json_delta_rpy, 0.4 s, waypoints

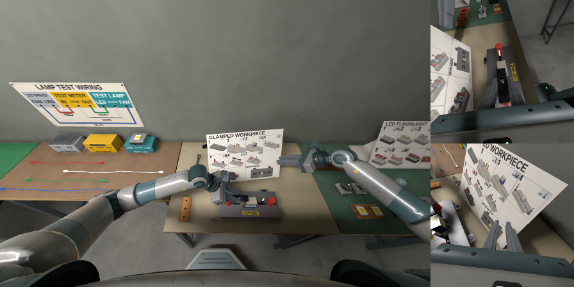R 573 -350 166, 46 55 -70, 77 -64 0, 20. L 398 -109 116, -1 -66 -75, -100 2 0, 28. Base. Head 0 48. Camera 134 -3 793, 67 0 -75, 0 -100 0

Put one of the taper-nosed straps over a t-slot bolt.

{"right": {"position": {"x": 0.0, "y": 0.2, "z": 0.1}}, "left": {"position": {"x": 0.0, "y": 0.0, "z": -9.8}, "grip": 0.01}, "head": {"pan": -0.2, "tilt": -0.1}}
